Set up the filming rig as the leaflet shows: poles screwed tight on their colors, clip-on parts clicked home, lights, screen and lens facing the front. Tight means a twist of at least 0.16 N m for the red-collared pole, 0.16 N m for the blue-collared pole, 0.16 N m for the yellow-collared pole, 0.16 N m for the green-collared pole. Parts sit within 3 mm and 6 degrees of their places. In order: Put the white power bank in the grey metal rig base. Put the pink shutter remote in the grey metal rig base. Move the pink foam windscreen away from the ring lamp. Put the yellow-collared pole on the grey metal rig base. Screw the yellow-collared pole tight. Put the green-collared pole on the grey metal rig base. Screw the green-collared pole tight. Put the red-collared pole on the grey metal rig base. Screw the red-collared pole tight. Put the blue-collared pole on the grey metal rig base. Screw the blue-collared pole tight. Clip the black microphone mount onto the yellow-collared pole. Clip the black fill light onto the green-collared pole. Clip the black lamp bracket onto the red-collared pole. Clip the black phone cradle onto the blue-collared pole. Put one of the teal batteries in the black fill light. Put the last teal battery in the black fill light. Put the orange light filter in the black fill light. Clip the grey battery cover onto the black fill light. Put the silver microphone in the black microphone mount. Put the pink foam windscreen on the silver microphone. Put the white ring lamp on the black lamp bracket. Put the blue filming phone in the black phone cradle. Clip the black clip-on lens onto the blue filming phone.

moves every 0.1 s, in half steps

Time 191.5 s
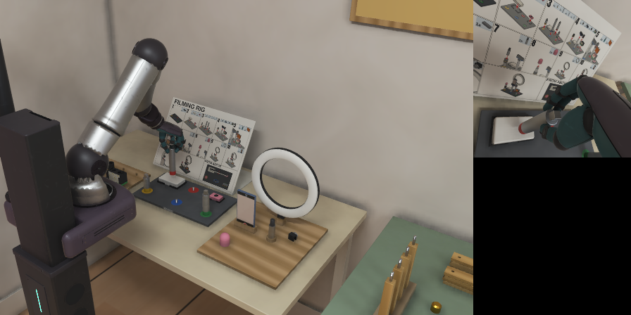C528 R444715671501600501589499546017t516530624i524562625m506561625r490543556l478542551e439601597

R596504446
R585506452
R571514459
R558518468
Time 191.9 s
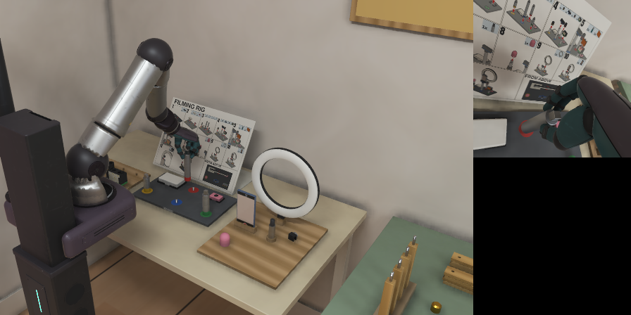C528 R458717663501600501589499546017t516530624i524562625m506561625r490543556l478542551e443599590

R540524477
R524524485502500499500
R512518492
hold
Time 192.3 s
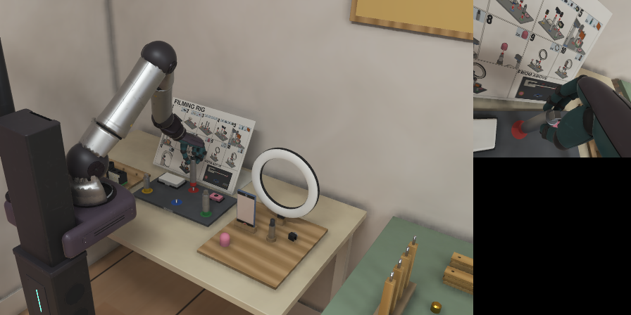C528 R462721661501600502589499546017t516530624i524562625m506561625r490543556l478542551e446601589

hold
hold
R499502498
R499504498
R499508498
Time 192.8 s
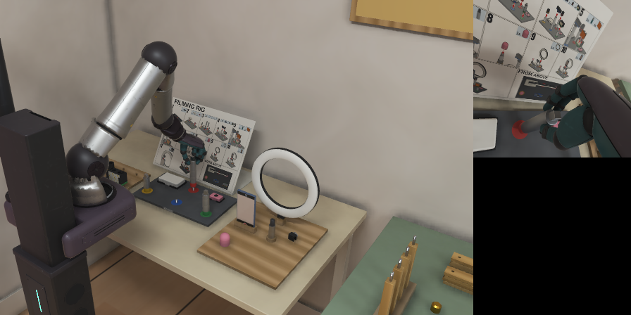C528 R462721661501600502589498546017t516530624i524562625m506561625r490543556l478542551e446601590

R499508498
R499506498
R501506497
R501506497
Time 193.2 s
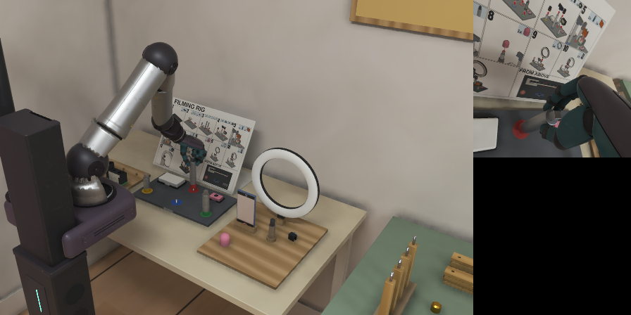C528 R462723661501600502589498546017t516530624i524562625m506561625r490543556l478542551e447602591

R501508497
R499506498t503519494
hold
hold
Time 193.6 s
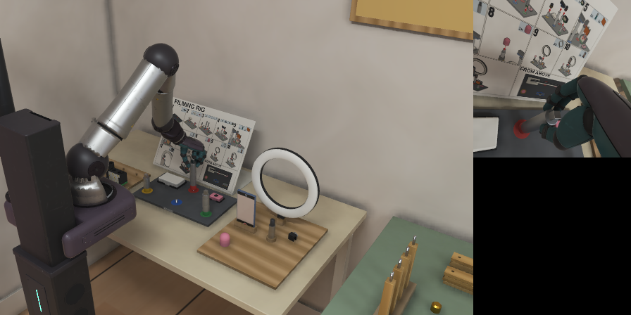C528 R462724661501600502589498546017t516529624i524562625m506561625r490543556l478542551e447603591

hold
R501502497
R501506497
hold
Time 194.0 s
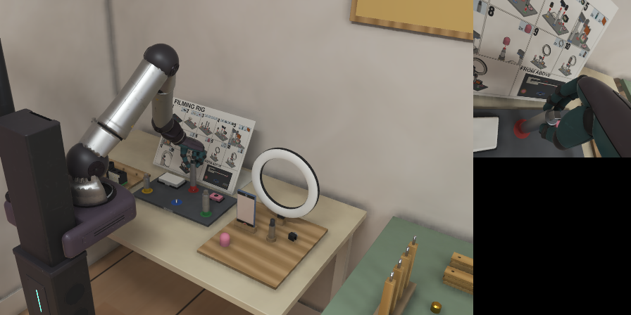C528 R462725661501600502589498546017t517529624i524562625m506561625r490543556l478542551e447603592

R499502498500506500500
R499500498500546500500
R499500498500592500500
R497500499500626500500
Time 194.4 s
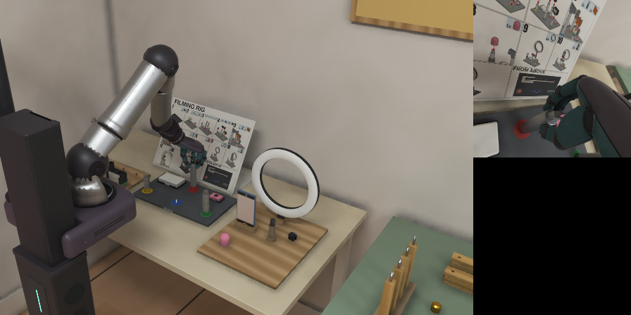C528 R462725661501600502597498525017t517529624i524562625m507561625r490543556l478542551e446605596

R497500499500638500500
R497500499498642501500
R497500499498642501500
R497500499498642501500
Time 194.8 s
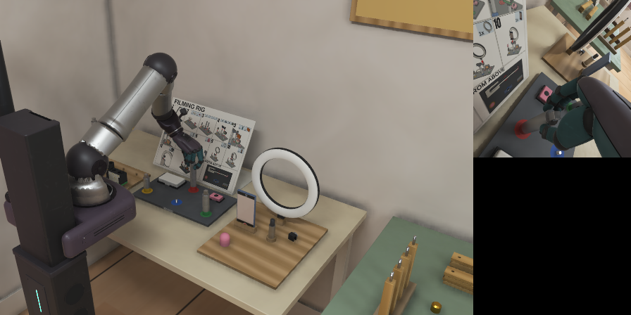C528 R462725661502600501584499445017t516529624i524561625m506561625r490543556l478542551e444616608

R497500499498642501500
R498500501500642500500
R498500501500642500500
R500500500500642500500
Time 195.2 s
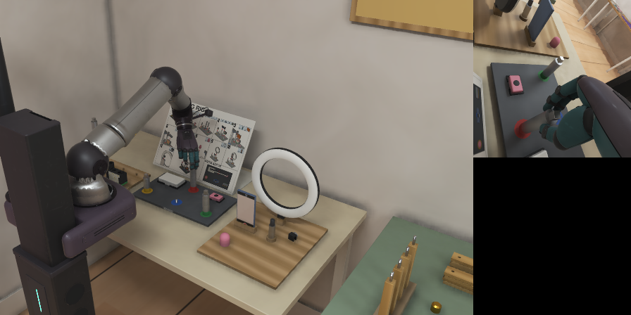C528 R462725661502600499515499401017t516530624i524562625m506561625r490543556l478542551e447628614

R500500500501634502500e558564486
R500498500501596502500
Rt501514496i498492498m499493498
Rt500505499i499497499m500498499
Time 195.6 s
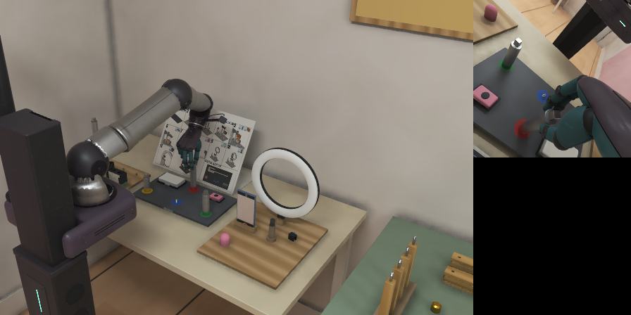C528 R462725661501600498455498411017t517530624i524562625m506561625r490543556l478542551e455636611

Rt500499500i500501500m500501500
Rt500497500i500503500m500503500
Rt500496500i500503500m500504500
hold
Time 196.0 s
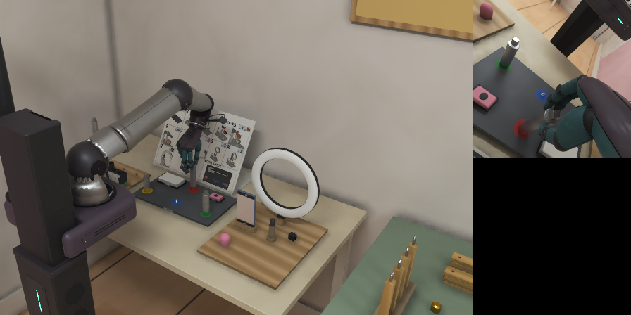C528 R462725662500600498454499411023t516526624i524565626m506564625r490543556l478542551e455636611

R501500497t500499500
Ri500502500m500502500r500498504l501498502
R501500497500494500500t499501500r500499503l500499502
R503496496503454501500r500498507l500498505
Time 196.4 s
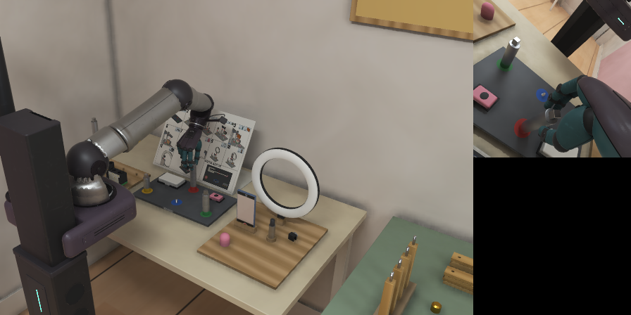C528 R462725662500600498456499410027t516526624i524568626m506567625r490542559l478541553e455636611

R502494495503408501500
R502492495503376501500r500500504
R501494497500362500500r500500502l501500502
R502496499500358500500r500500502
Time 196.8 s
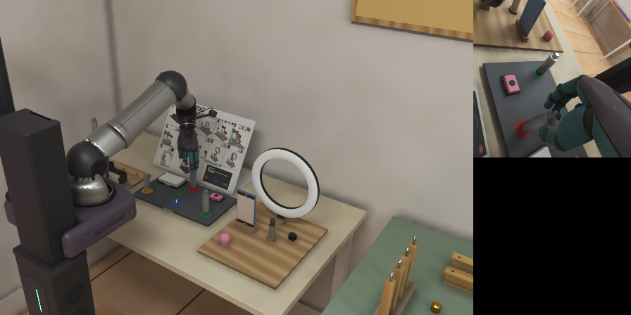C528 R462725661500600500525500403027t516526624i524568626m506568625r490541564l479539557e451629612

R500498500500358500500l500500502
R499498498500358500500r500500502l500500502
R499496498500358500500
R499496498500358500500
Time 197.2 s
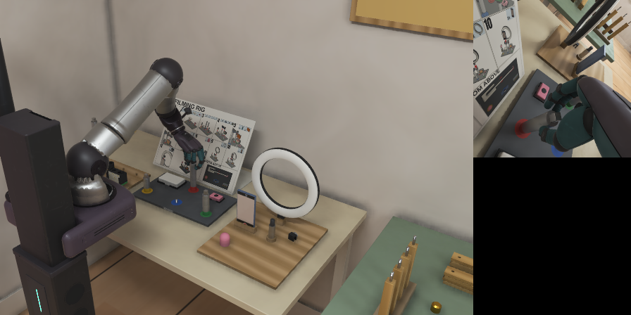C528 R463725661500600500589500455027t516526624i524568626m506568625r490541566l478539559e449618606

R499498498502358499500t499505500i499494500m500495500
R499498498502358499500
R496498497502366499500t499500500i500494500m500495500
R496498493500406500500i500495500m500495500
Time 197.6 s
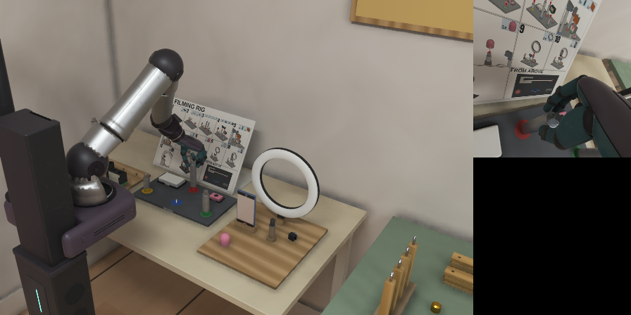C528 R462725662500600500594500534021t516526625i524562626m506563626r490541566l479539559e450607594

R498498492500450500500t499508498i500497499m500497499r500500499
Rt501517495i499494497m500495497r500500497l500500498
R499500498t502522493i498490496m499492495l501500497
Rt501517495i498491497m499492496r500500497
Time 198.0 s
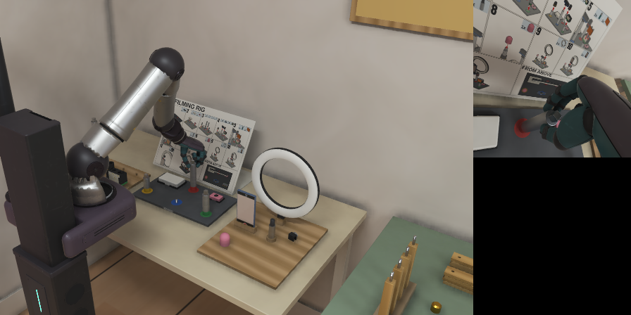C528 R462725661500600499588500547017t515530624i524562625m506562625r490541564l479539557e451605590

Rt501513497i498492498m500494498r500500497l501501498
Rm500494498r500500497l500500498
Rr500500497l500500498
Rr500500497l500500498
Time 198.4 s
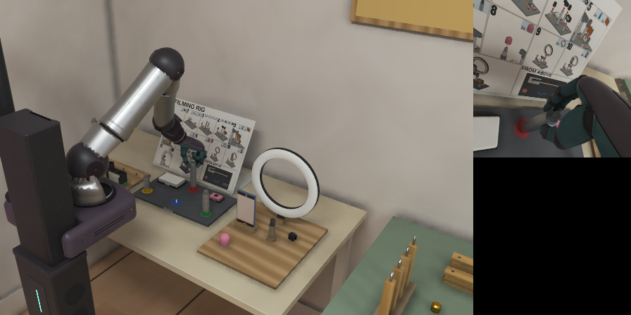C528 R462725661500600500588500547018t515529624i523561626m506562625r490541560l479540554e451605590

R501498497500508500500
R501498497500548500500r500501497l500501498
R502498499500592500500
R501498497500624500500e485546571
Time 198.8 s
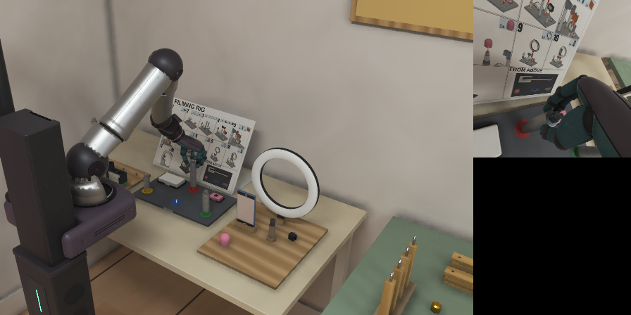C528 R462725662500600500599500516018t514529624i523561626m506562625r490541557l479541552e450607594

R501498497500636500500t503516495i499492497m500494497r499501499l500501499
R500498496500640500500t504519495m500493497l500501499
R500498496499642498500t504520493i499491496m500492496r499501499
R498498496497642499500r500501499
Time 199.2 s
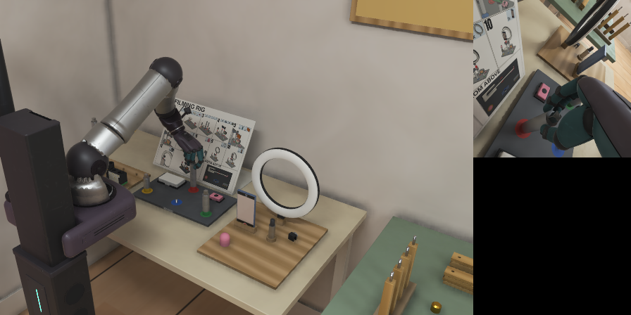C528 R462725661500600501578500438017t515529624i524561625m506562625r490542556l478542551e448617606

R498498496498642501500t504520494i498491497
R498498496498642501500m500491496
R498498496500642500500
R498498496500642500500
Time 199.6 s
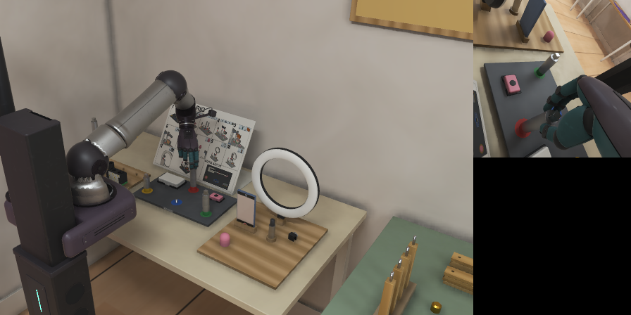C528 R462725661501600500505500400017t516530624i524562625m507563625r490543556l478542551e451629612

R498498496501632502500
R500498496499592503500
R501498497499548503500t501514496i499492497m499493497
R499498498t500505499i500497499m500498499
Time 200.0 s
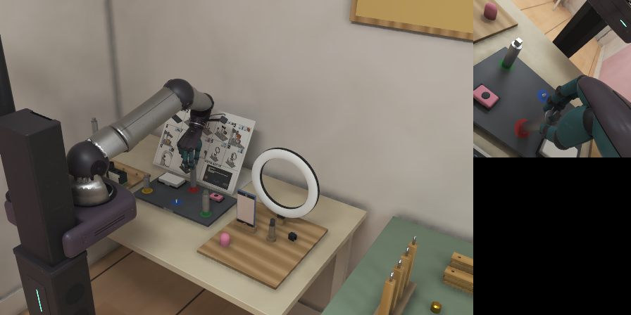C528 R462725661500600500455500411018t516530624i524562625m506563625r490543556l478542551e456635610

Rt500499500i500501500m500501500
Rt500497500i499504500m500503500
Rt500497500i499504500m500504500
hold
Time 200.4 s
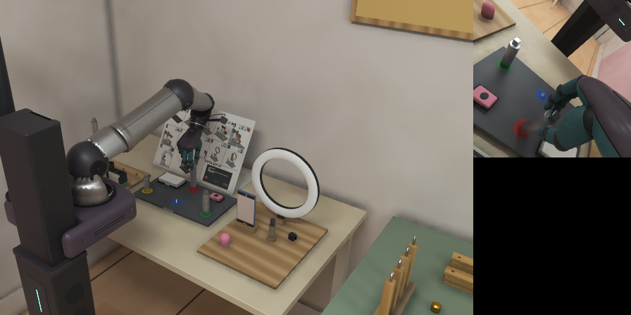C528 R462725661500600500455500411025t516526624i523566625m506566625r490543556l478542551e456635610

R501498497i500503500r500500501l500500501
Rr500500503l501498503
R501498497500492500500r500499503l500499503
R501500497502454499500r500498506l501498505
R499500498502410499500r500499504l500499503
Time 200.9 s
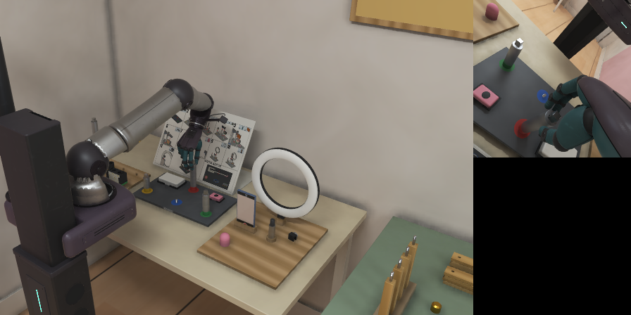C528 R462725661500600500462500408027t516526624i523568625m506567625r490541560l478540555e456635610

R499498498502376499500t499500500r500500504l500500503
R499498498499362498500r500500502l500500502
R502498499499358498500r500500502l501499502
R499498498499358498500r500500502l501500501e476430479
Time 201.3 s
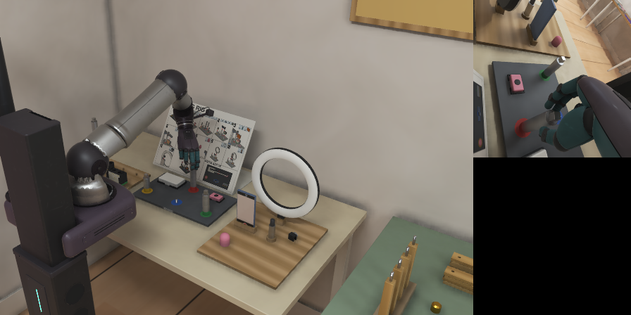C528 R462725661500600501536501407027t515526624i523568625m506567625r490541564l478539558e450627611

R499496498500358500500r500500502l501500501
R499496498500360500500r500499501l500500501
R501498497500360500500
R499498498499360498500t500506500i500494500m500495500
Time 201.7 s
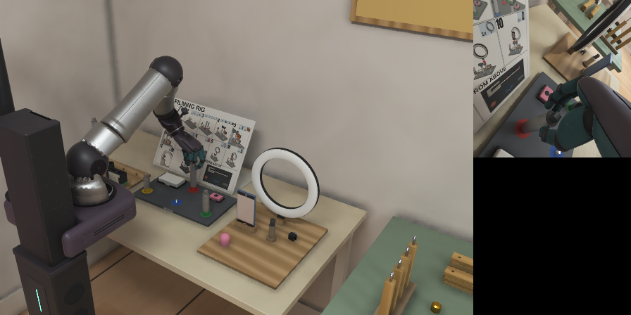C528 R463725662499600500594501465027t515526624i523568625m506567625r490540566l479539559e449615603

R498498496500358500500i500490500
R496498497500366500500t500501500i500495500m500495500
R497498495500406500500t500502499i500497500m500499500
R497500495502458499500t499510498i500498499m500497499r500500499l500500499
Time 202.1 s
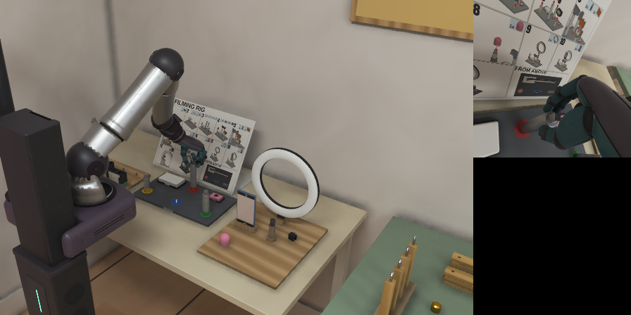C528 R462725662500600499592500540020t516527625i524562626m506563625r490540566l479539560e451606592

R499500498503530501500t500518495i499494497m500494497r500500497l501500497
R501500497503588501500t501522493i498490496m499491496
R501498497500624500500r500500497l501501497
R503498496500638500500m499491496r500500497l501500497
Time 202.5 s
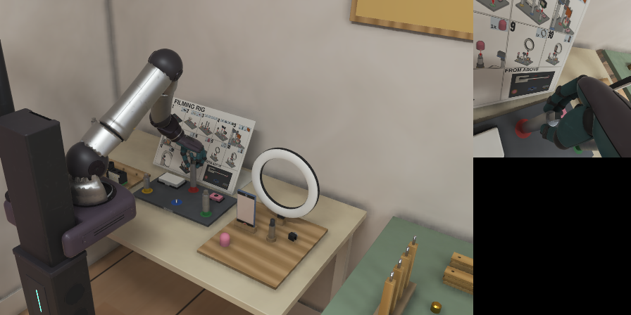C528 R462725662500600500600500506017t515530624i523561625m506563625r490540563l479539556e449609597

R500498496500642500500l500500498
R500498496500642500500r500500497l500500498
R499498494498642501500
R499498494498642501500r500501497l500501498
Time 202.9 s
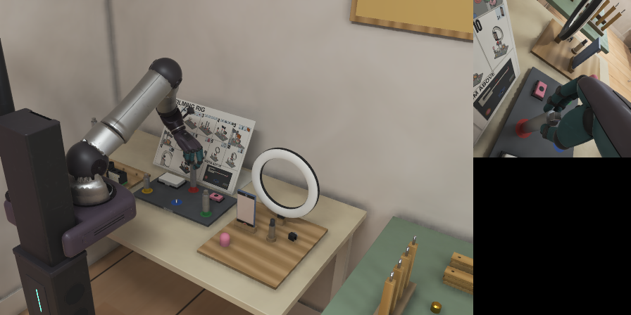C528 R462725661500600501572501430017t515530624i523561625m506563625r490540559l479540554e448620608

R497498495498642501500
R498498496498642501500
R498498496498640501500r499501499l500501499
R498498496501632502500
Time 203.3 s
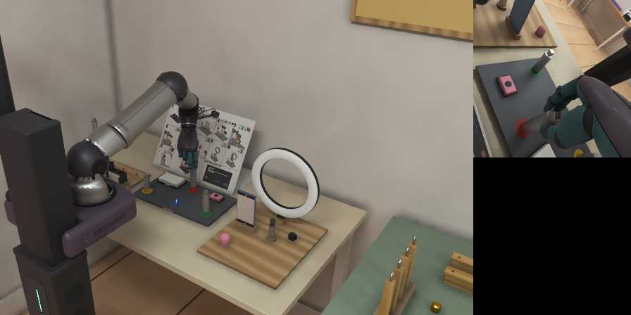C528 R462725661501600500494500400017t515530624i523561625m506563625r490541557l478541552e452631612

R498498496501592502500
R498496496501548502500t501515496i499493498m500493498r500501499
Rt500505499i500498499m500498499r501500500
R497498499500504500500t500499500i500501500m500501500
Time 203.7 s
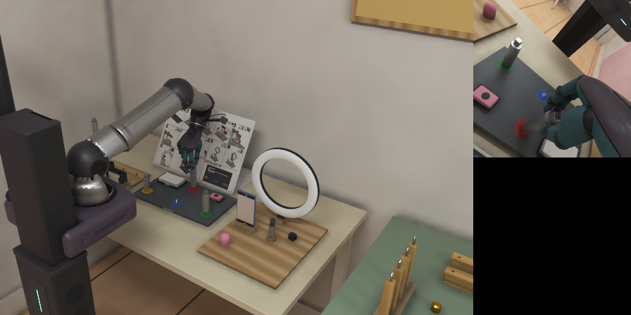C528 R462725661500600500455500411018t515529625i524561625m506563625r490542557l478541552e456635610

Rt500497500i500503500m500503500r500499500
Rt500497500i500504500m500504500
R499498498m500503500
Rr500500501l500500501
